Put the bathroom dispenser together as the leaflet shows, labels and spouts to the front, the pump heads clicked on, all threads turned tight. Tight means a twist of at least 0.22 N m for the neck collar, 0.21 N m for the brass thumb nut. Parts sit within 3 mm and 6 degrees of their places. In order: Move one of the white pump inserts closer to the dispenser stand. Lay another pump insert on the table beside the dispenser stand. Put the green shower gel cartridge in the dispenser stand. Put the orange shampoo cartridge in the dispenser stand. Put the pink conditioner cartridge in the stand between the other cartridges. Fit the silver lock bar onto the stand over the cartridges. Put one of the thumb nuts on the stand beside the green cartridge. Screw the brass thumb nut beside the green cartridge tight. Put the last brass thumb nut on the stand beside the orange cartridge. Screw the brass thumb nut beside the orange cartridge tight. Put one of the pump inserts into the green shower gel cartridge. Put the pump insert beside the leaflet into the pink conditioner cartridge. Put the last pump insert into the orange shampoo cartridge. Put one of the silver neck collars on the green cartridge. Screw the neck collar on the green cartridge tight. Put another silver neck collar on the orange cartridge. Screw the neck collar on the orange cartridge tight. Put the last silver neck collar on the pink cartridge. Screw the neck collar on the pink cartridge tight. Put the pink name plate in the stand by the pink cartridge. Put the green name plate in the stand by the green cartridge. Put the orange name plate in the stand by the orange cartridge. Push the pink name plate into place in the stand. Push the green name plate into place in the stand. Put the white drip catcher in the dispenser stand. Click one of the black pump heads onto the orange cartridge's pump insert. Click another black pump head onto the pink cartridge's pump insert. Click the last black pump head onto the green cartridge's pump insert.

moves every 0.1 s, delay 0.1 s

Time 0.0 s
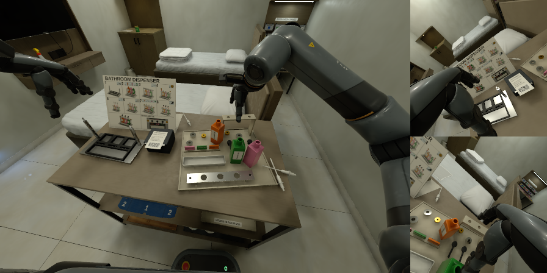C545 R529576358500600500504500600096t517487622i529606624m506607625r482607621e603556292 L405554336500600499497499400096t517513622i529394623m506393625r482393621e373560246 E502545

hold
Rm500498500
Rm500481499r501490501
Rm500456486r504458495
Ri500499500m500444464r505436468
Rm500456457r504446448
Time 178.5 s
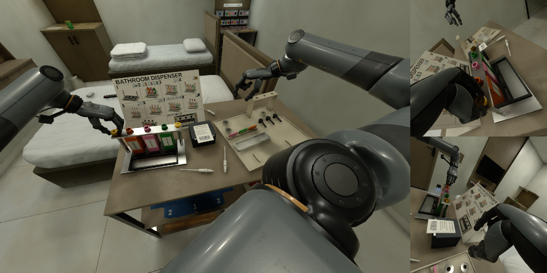C548 R540583382467594493411472536019t517522624i526572625m506544575r487540567e604537295 L405604348501600500406501466018t517471623i525434625m506437624r487458557e400553256 E462548

L500499499
hold
Li499510497m500507497r500499499
Lt501492498i500505499m500503499
L500499499500498501500t500501500i500499500m500499500r500501500
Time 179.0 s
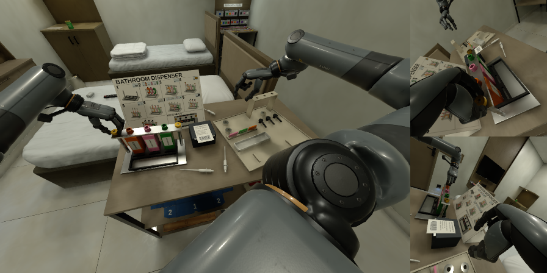C548 R540583382467594493411472536019t517522624i526572625m506544575r487540567e604537296 L406604348501600500404501471018t516471623i525435625m506437624r487458557e404553259 E462548

L500499499500497501500r500501501
L499499499500497500500t500501500i500498500m500498500
L499499500500491500500t500501500i500498500m500498500
L500500500500482501500t500503500i500497500m500497500
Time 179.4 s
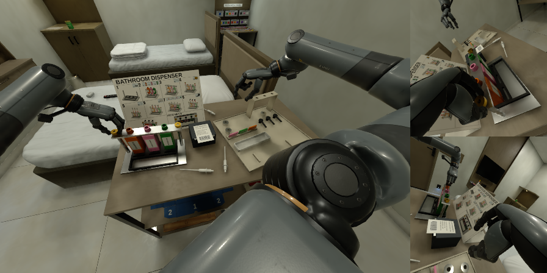C548 R540583382467594493411472535019t517522624i526572625m506544575r487540567e604537296 L406604348501600499405501468022t516473624i525433625m506435625r487458557e403553258 E462548

L499500499500470501500t501505500i500496500m500494500r500501504
L499500498500458500500t501504500r500501505e467492458
L501500498500454500500t501502500i500499500r500502506
L502500499501457500500r500501506
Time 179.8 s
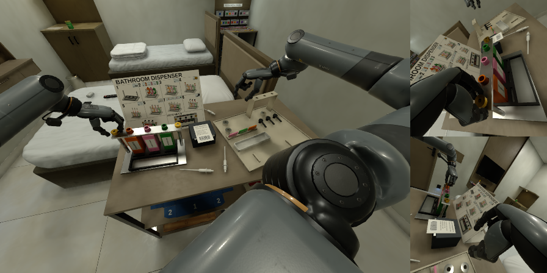C548 R540583382467594493411472535019t517522624i526572625m506544575r487540567e604537296 L405604348499600499428499430031t517477624i526429625m506430625r487459560e391553245 E462548

L502500500501459500500
L501500500501459500500
L501500500501460499500e497498494
L501500500500457499500
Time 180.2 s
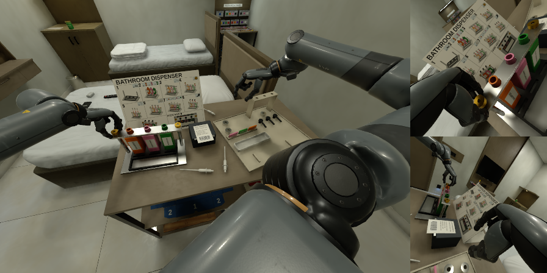C548 R540584382467594493411472535019t517522624i526572625m506544575r487540567e604537296 L405604347499600499485498401032t517478624i526429625m506429625r487460566e386546236 E462548

L500500500500452500500r500500501
L501499501500450501500
L501499502500449501500e516500527
L500500502500449501500
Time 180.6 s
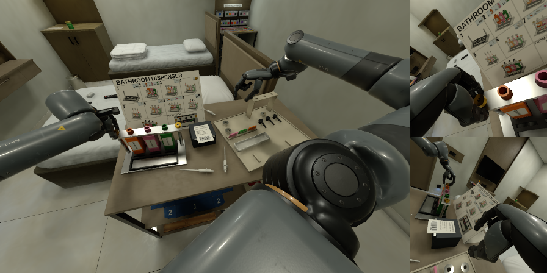C548 R540584382467594493411472535019t517522624i526572625m506544575r487540567e604537296 L406605347500600499551499414032t517478624i526429625m506429625r487460567e388548240 E462548

L499500501500449500500
L500499501499449500500e532503537
L500500500499449500500
L501499500499449501500
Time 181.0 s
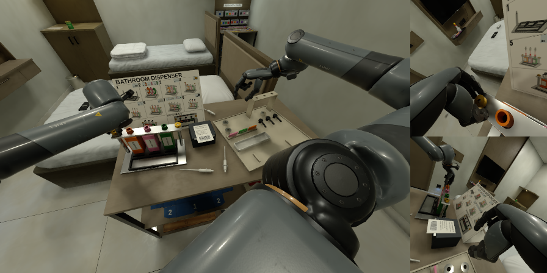C548 R540583382467594493411472536019t517522624i526572625m506544575r487540567e604537296 L406604348501600500597499475032t517478624i526429625m506429625r487460567e399549255 E462548

L501501500498450500500e549503536
L501501500498455500500e551493531
L501500500499464501500e551493524
L501498500500476501500
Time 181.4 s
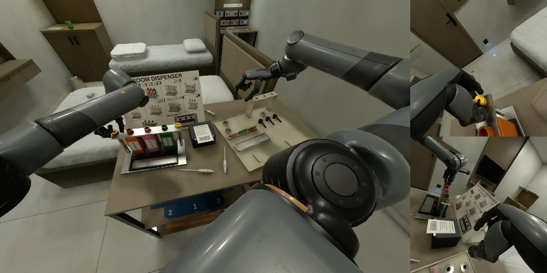C548 R540584382467594493411472535019t517522624i526572625m506544575r487540567e604537296 L406605348501600499589500546032t517478624i526429625m506429625r487460567e419550269 E462548

Le520500507
L499500499500498500500
hold
hold
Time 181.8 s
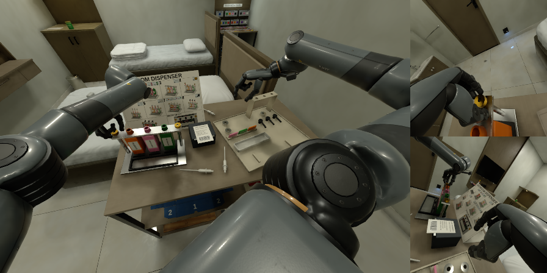C548 R540584382467594493411472535019t517522624i526572625m506544575r487540567e604537296 L406604348500600499577501564032t517478624i526429625m506429625r487460567e430549274 E462548

L500500500500501499500t500495500i499506500m500505500
L499500499500502499500
Lt500495500i499506500m500505500
L499500499500502500500t500496500i500502500m500505500
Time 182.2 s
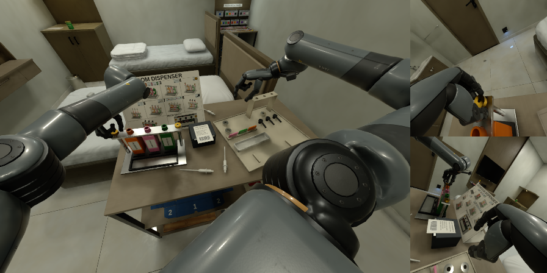C548 R540584382467594493411472535019t517522624i526572625m506544575r487540567e604537296 L406604348501600499577500563025t517474624i525433625m506433625r487460567e428549273 E462548

L500500500500503500500t500501500m500505500
L500500500500504500500m500505500
L500500500500512500500t500495499i500504499m500501499
L500500500500521500500t501487497i499508498m500504498r500499498e471488486
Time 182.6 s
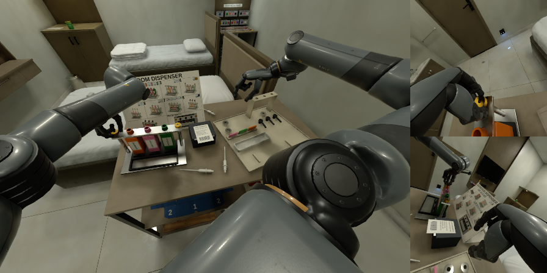C548 R540584382467594493411472535019t517522624i526572625m506544575r487540567e604537296 L406604348501600499580500560023t517475624i525434625m506436625r487460567e426548273 E462548

L500500499500534500500t501482495i499511497m500507496r500500497
L500500499500545499500t501487497i499509498m500506498
L500500499500549499500t501487497r500500497e459482469
L500500499501550499500t501485496i499510497m500506498r500500497
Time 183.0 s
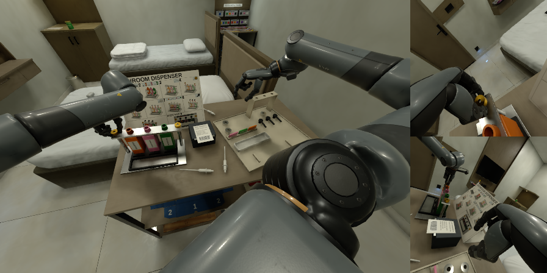C548 R540584382467594493411472535019t517522624i526572625m506544575r487540567e604537296 L405604348500600498599500515019t517472623i525436625m506437624r487460564e409542264 E462548

L501500499501550499500t502483495m500506497r500500497
L501500499500550499500t502482495i499511496m500507497r500500497e470493464
L501500499500550499500r500500497
L501500499500550499500t501483495
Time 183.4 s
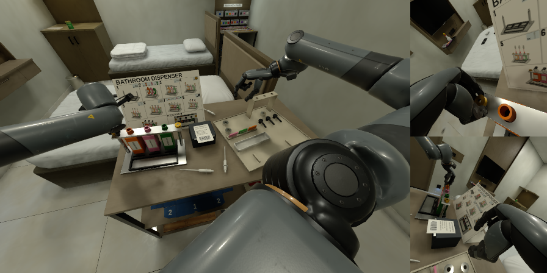C548 R540584382467594493411472535019t517522624i526572625m506544575r487540567e604537296 L406604347500600498581499442018t517472623i525435625m506438624r487460561e395537249 E462548

L501500499501550499500i499512496r500499498e484500474
L500500499501548499500
L501500499500543499500e495498489
L500500499500538499500i499513496r500499499
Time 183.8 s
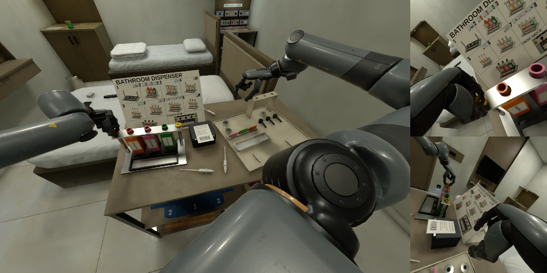C548 R540584382467594493411472535019t517522624i526572625m506544575r487540567e604537296 L405605347500600499520499402018t517471623i525434625m506437624r487459558e388537237 E462548

R501500499 L500499499500537499500
L501499499500538499500e500529508
Re500499500 L500499499500539499500r500499499e504543514
L500499499500543499500
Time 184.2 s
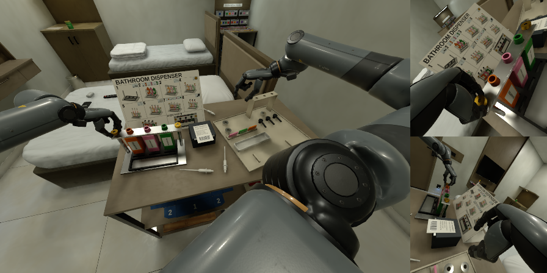C548 R540584382467594493411472536019t517522624i526572625m506544575r487540567e604537295 L405604347499600499462499407018t517471623i525435625m506437624r487458557e387542238 E462548

L499499500500547500500
L500499499500545500500
R500500500 L499499499500537500500
L500499499499524500500
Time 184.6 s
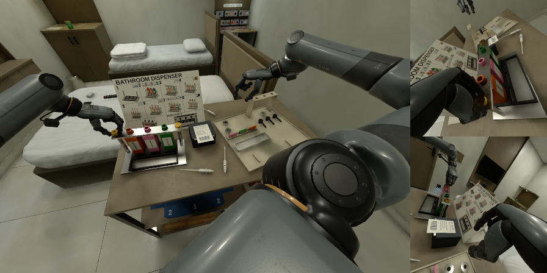C548 R540584382467594493411472535019t517522624i526572625m506544575r487540567e604537296 L405605347500600500413500451018t517471623i525435625m506437624r486457557e396554252 E462548

L500499498499510500500
Lt501490497i499510497m500505498
R500498498 L500499499t501488497i499511497m500506498
Lt502486496i499512497m500507497
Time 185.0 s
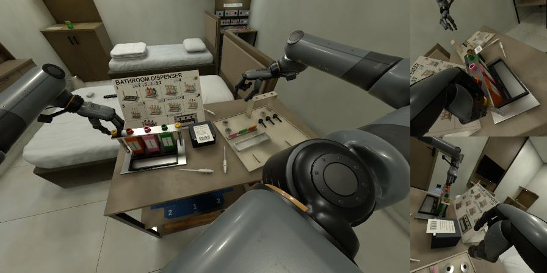C548 R540584382467594493411472536019t517522624i526572625m506544575r487540567e604537295 L405605347501600499404501471018t516471623i525435625m506437624r486457557e404553260 E462548

Lt502484496
Lt501492498i500506498m500504498
L500499498500498500500t500501500i500499500m500499500
L500499498500497500500
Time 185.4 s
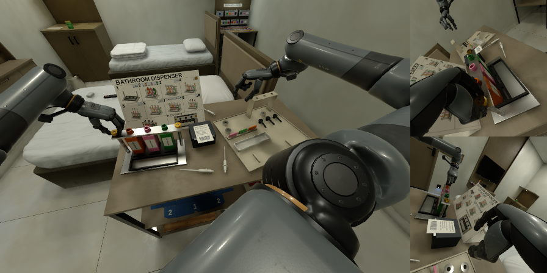C548 R540584382467594493411472535019t517522624i526572625m506544575r487540567e604537296 L405605347501600499404501471019t516472623i525435625m506437624r486457557e405553260 E462548

L500499498500497500500t500502500i500498500m500498500
L499499499500491501500t500502500i500498500m500498500
L499500500500481501500t500503500i500496500m500497500
L499500499500469500500t500504500i500496500m500495500r500501504e468498464
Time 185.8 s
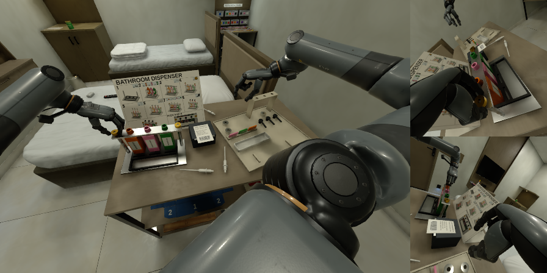C548 R540584382467594493411472535019t517522624i526572625m506544575r487540567e604537296 L405604348500600499408500460024t516474623i525432625m506434625r486457557e401554257 E462548

L500500498500458500500t501503500r500502506
L501500498500454500500r500503507
L502500499501457500500r500501506
L503500500501459500500e490478480
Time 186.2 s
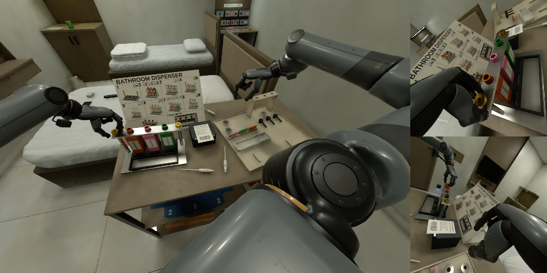C548 R540583382467594493411472535019t517522624i526572625m506544575r487540567e604537296 L405604347500600498449498414032t517477623i526429625m506429625r487460563e389550242 E462548

L502500500500460499500r500500503e495484489
L501500500500460499500
L501501500500457500500
L501500500500453501500
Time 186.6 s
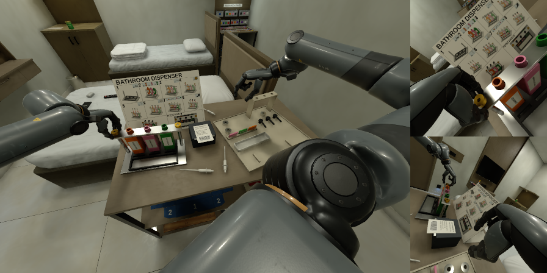C548 R540584382467594493411472535019t517522624i526572625m506544575r487540567e604537296 L405605347501600498508498400032t517477623i526429625m506429625r487460567e386544236 E462548

L501500501500450501500
L501500502500449500500
L500500501500449500500
L500499501500449501500e527502536
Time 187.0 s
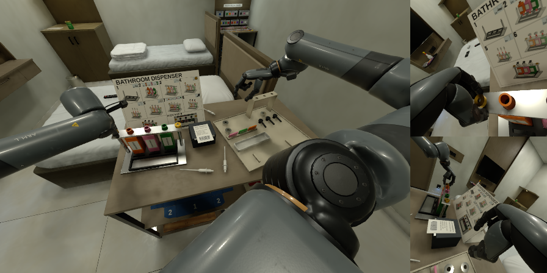C548 R540584382467594493411472535019t517522624i526572625m506544575r487540567e604537296 L406605347501600499574498432032t517477623i526429625m506429625r487460567e390545244 E462548

L500499501499449501500
L501500501498449501500
L501500501499449500500e542507536
L501501500499449500500
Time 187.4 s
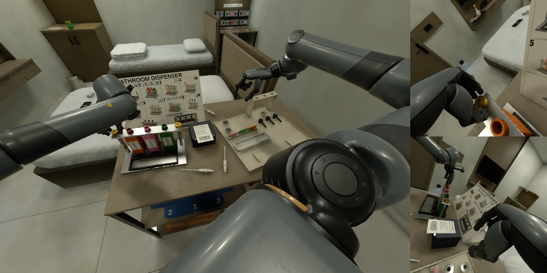C548 R540584382467594493411472535019t517522624i526572625m506544575r487540567e604537296 L406604348501600499600499503032t517477623i526429625m506429625r487460567e403548259 E462548

L501501499498455500500e551502530
Re500499500 L501501499499465500500e551498525
L501498500500477501500
L501499499500490500500
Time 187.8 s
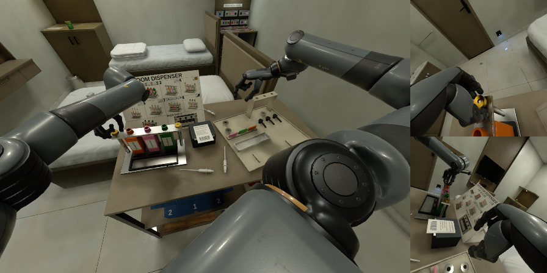C548 R540584382467594493411472536019t517522624i526572625m506544575r487540567e604537296 L406604348501600499580500560032t517477623i526429625m506429625r487460567e424549272 E462548

hold
L499500499500500500500
hold
hold
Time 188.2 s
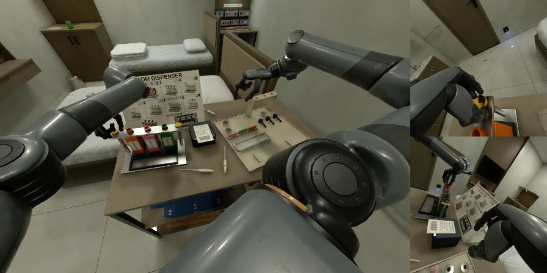C548 R540584382467594493411472535019t517522624i526572625m506544575r487540567e604537296 L406604348501600499577500564032t517477623i526429625m506429625r487460567e429550274 E462548

L501500501t500496501i499507500m500505500
L500500501500501501500
L500500501500502501500t500495500i499507499m500505500
L500500500500502500500t500494499i500502499m500506499
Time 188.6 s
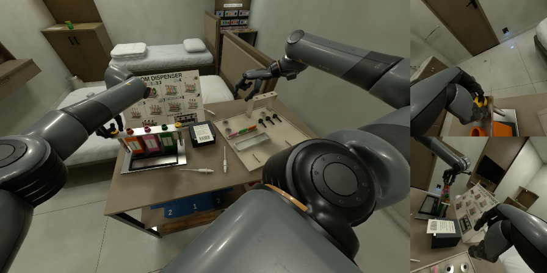C548 R540584382467594493411472535019t517522624i526572625m506544575r487540567e604537296 L406604348500600499577501564025t517474624i525433626m506433625r487460567e429550274 E462548

L501500500500503500500t500494499m500503499
L501499500500505500500t500499500i500502500m500501500
L500499500500512500500t500494499i499507499m500503499r500500499e480489492
L500500500500521500500t501487496i499510497m500507497r500500497
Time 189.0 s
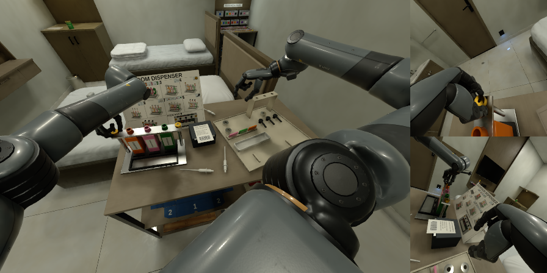C548 R540584382467594493411472535019t517522624i526572625m506544575r487540567e604537296 L406604348500600499582501558021t517472624i525433625m506434625r487460567e427549273 E462548

L500500499500533499500t501483494i499512496m500510496
L500500499500543499500r500500497
L500499499500548499500i499510497r500500497
L501499499500549499500m500508497r500500497e462486467
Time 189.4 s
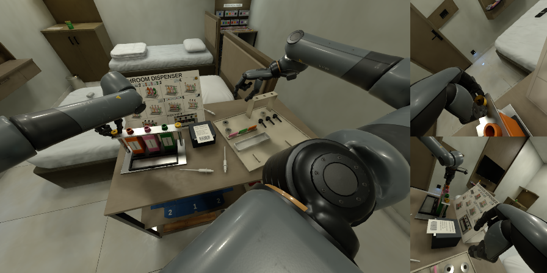C548 R540584382467594493411472535019t517522624i526572625m506544575r487540567e604537296 L406604348500600498600500507018t517471623i525436624m506436624r487460563e410543264 E462548

L501499499500550499500r500500497
L501499499500550499500r500500497
L501499499501550499500e473495464
L500499499501550499500r500499498
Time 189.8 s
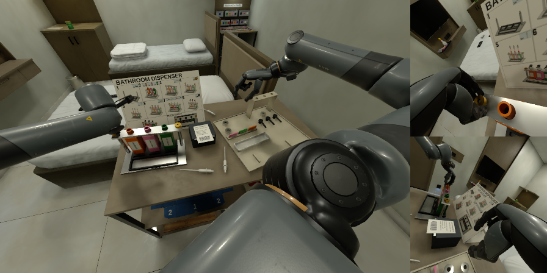C548 R540584382467594493411472535019t517522624i526572625m506544575r487540567e604537296 L406605348500600498577499436018t517471623i525436624m506436624r487460560e395539249 E462548

L500499499500549499500
L500499499500548499500e489499480
L500499499500544499500r500499499e495494488
L500499500500540499500
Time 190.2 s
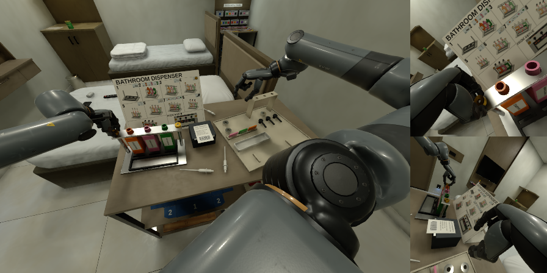C548 R540584382467594493411472535019t517522624i526572625m506544575r487540567e604537296 L406605347499600498513498401018t517470623i525435625m506435624r487459558e388538238 E462548

L500499500500538499500
L500499500500537499500r500499499e500525506
L500498501500537500500e503538512
L499498500500540500500e510536520
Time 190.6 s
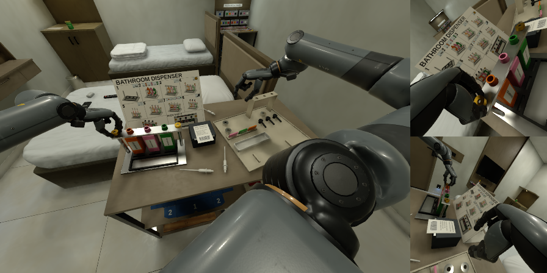C548 R540584382467594493411472535019t517522624i526572625m506544575r487540567e604537296 L405605348499600499457499410018t517471623i525436624m506436624r487458557e387543238 E462548

L499499501500545500500
L499499501500545500500
L499498501500539500500
L500498501499527500500
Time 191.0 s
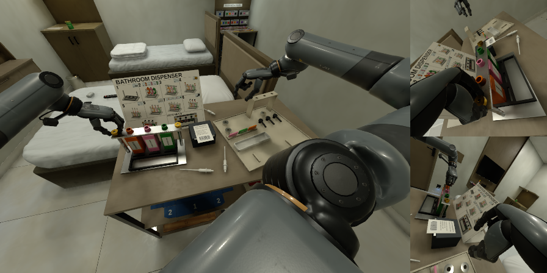C548 R540583382467594493411472536019t517522624i526572625m506544575r487540567e604537296 L405605348500600500411500454018t517471623i525435625m506436624r486457557e395554251 E462548

L500498500499513501500
hold
hold
hold
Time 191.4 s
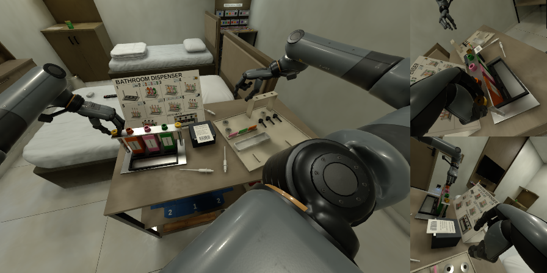C548 R540584382467594493411472536019t517522624i526572625m506544575r487540567e604537296 L405604348500600499404500471018t517471623i525436624m506436624r486457557e404553260 E462548

hold
hold
L500497500
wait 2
L500497500500499500500t500491498i500505499m500504499
L500497500500498500500t500499500i500501500m500501500
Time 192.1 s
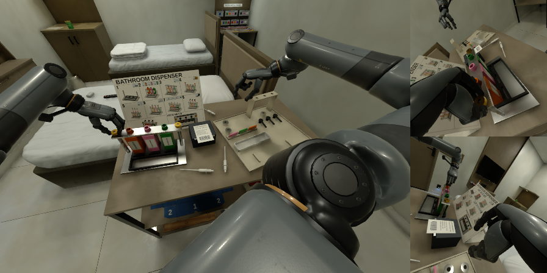C548 R540583382467594493411472535019t517522624i526572625m506544575r487540567e604537296 L406604348500600499404500470018t517471623i525436625m506436624r486457557e405553260 E462548

L500497500501497500500t500501500i500499500m500499500
L500498500501495500500t500501500i500499500m500498500
L499498499500488500500t500501500i500498500
L499500499499478500500t500502500i500498500m500497500e476500475
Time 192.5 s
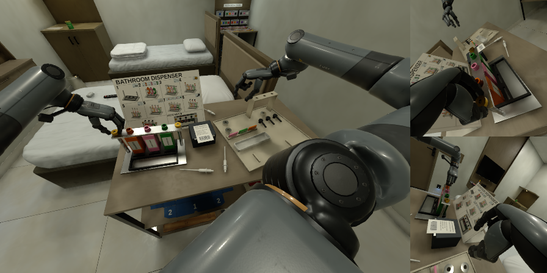C548 R540583382467594493411472535019t517522624i526572625m506544575r487540567e604537296 L405604348500600499407500464023t517473623i525433625m506434625r486457557e402553258 E462548

L499501499500465500500t500503499i500497499m500497499
L500501499500455500500i500497499e468490458
L502501497500455500500t500501500m500498500r500501502
L502500498501458500500t500501500r500501505
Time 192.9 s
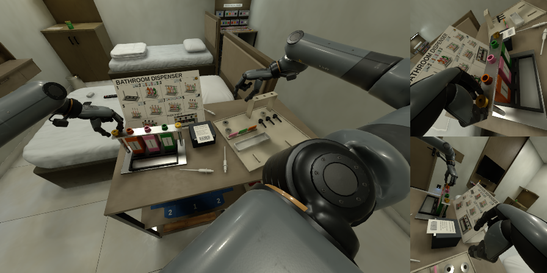C548 R540584382467594493411472535019t517522624i526572625m506544575r487540567e604537296 L405604348499600498441498419028t517476623i526430624m506431624r486457557e390552244 E462548

L502500500501459500500t500501501m500498501r500502506
L501500501500459500500r500502506
L501500500500459500500m500499500r500501505e500498500
L501501500500455500500i500500501r500500504
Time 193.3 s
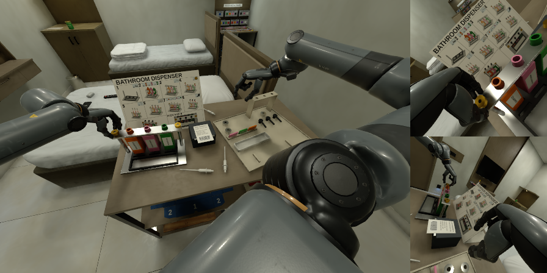C548 R540584382467594493411472535019t517522624i526572625m506544575r487540567e604537296 L405604347499600498499498400031t517477623i526429624m506429625r487460563e386545236 E462548

L500501500501451500500
L501499501501449500500
L501499502500449501500e520500532
L500499502500449501500
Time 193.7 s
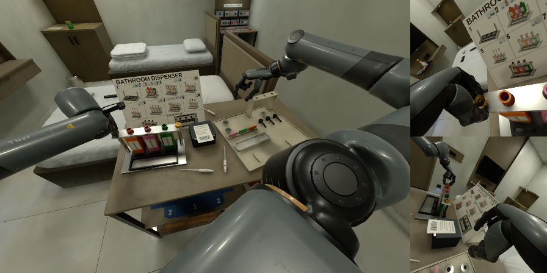C548 R540583382467594493411472535019t517522624i526572625m506544575r487540567e604537296 L406604347501600499567499425031t517477624i526429625m506429624r487460566e389547242 E462548

L500500501499449501500
L500500500499449500500e536504539
L500500500499449500500
L500500500499449501500
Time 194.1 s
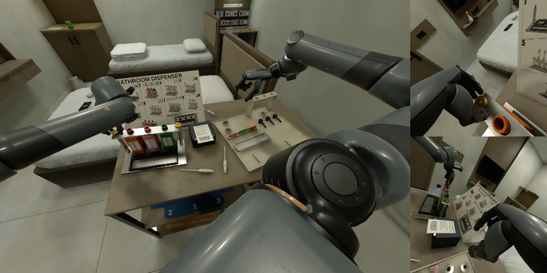C548 R540584382467594493411472535019t517522624i526572625m506544575r487540567e604538296 L406604348500600499600500493031t517477624i526429625m506429624r487460566e401549257 E462548

Re499500500 L501501500499452501500e551506533
L502500500499461500500e548497527
Re500502501 L501499500499471500500
L500499499500480500500e542502515
